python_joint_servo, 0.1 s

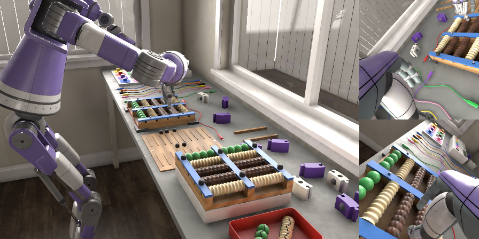R joints 81 35 -83 94 88 -50 -41, 444 -16 82, 1 0 -100, 1 100 0, 20, tips 15 22 124, 15 71 125, 6 43 74, -10 41 66. L joints 58 107 -63 126 96 -25 -14, 350 358 196, 0 0 -100, -86 51 0, 61, tips 15 -9 124, 21 -85 125, 4 -85 125, -12 -85 122. Torso joints 467. Base. Camera 41 -1385 611, 29 87 -39, 95 -32 -1
right.servo_j([1.419, 0.614, -1.447, 1.634, 1.534, -0.879, -0.715])
right.gripper.move(0.020)
right.move_thumb(0.015, 0.022, 0.124)
right.move_index(0.015, 0.071, 0.125)
right.move_middle(0.006, 0.043, 0.074)
right.move_ring(-0.010, 0.041, 0.066)
left.servo_j([1.012, 1.869, -1.101, 2.201, 1.677, -0.432, -0.250])
left.gripper.move(0.061)
left.move_thumb(0.015, -0.009, 0.124)
left.move_index(0.021, -0.085, 0.125)
left.move_middle(0.004, -0.085, 0.125)
left.move_ring(-0.012, -0.085, 0.122)
torso.move(0.467)
base.move(0.000, 0.000, 0.000)

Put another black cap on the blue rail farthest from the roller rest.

right.servo_j([1.379, 0.767, -1.419, 1.728, 1.579, -0.886, -0.794])
left.servo_j([1.011, 1.868, -1.100, 2.201, 1.674, -0.433, -0.248])
left.move_ring(-0.012, -0.084, 0.122)
